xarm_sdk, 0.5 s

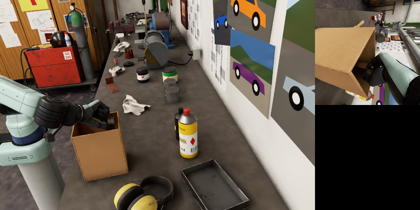R 473 -273 181, 74 9 -67, -12 99 0, 3, tips 17 34 124, 17 60 125, 7 45 63, -10 43 56, -22 42 51. Camera 637 -1025 664, 1 87 -49, 99 -6 -9
arm.set_servo_cartesian([473.2, -272.7, 180.8, 179.9, 48.0, -173.3])
arm.set_gripper_position(28)
arm.move_thumb(16.5, 34.3, 123.8)
arm.move_index(16.7, 59.8, 125.4)
arm.move_middle(6.6, 45.2, 62.6)
arm.move_ring(-9.8, 43.1, 55.9)
arm.move_little(-22.1, 41.9, 50.8)

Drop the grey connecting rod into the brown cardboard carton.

arm.set_servo_cartesian([472.6, -273.0, 159.2, 179.9, 47.7, -173.3])
arm.set_gripper_position(0)
arm.move_thumb(17.0, 61.2, 111.8)
arm.move_index(21.3, 31.6, 112.1)
arm.move_middle(6.5, 44.6, 63.0)
arm.move_ring(-9.9, 42.9, 55.7)
arm.move_little(-21.7, 41.7, 51.0)
